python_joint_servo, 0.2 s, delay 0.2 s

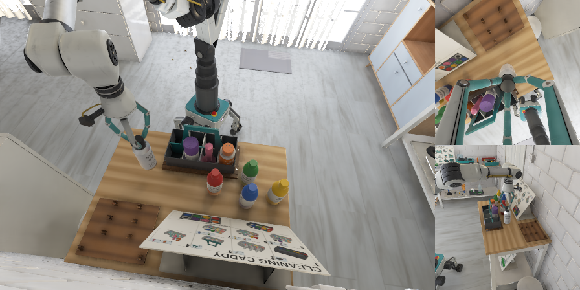R joints 35 133 -61 76 -49 80 -11, 204 -756 246, 0 0 -100, -78 63 0, 30, tips 0 -20 198, 19 11 199, -19 11 199. Torso joints 276. Base. Camera 575 -955 782, -24 48 -84, 87 48 3
arm.servo_j([0.617, 2.319, -1.065, 1.328, -0.861, 1.398, -0.191])
arm.gripper.move(0.030)
arm.move_thumb(0.000, -0.020, 0.198)
arm.move_index(0.019, 0.011, 0.199)
arm.move_middle(-0.019, 0.011, 0.199)
torso.move(0.276)
base.move(0.000, 0.000, 0.000)

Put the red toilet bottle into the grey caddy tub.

arm.servo_j([0.597, 2.395, -0.933, 1.557, -0.854, 1.392, 0.023])
arm.gripper.move(0.015)
arm.move_thumb(0.000, -0.002, 0.192)
arm.move_index(-0.007, -0.004, 0.189)
arm.move_middle(0.007, -0.004, 0.189)
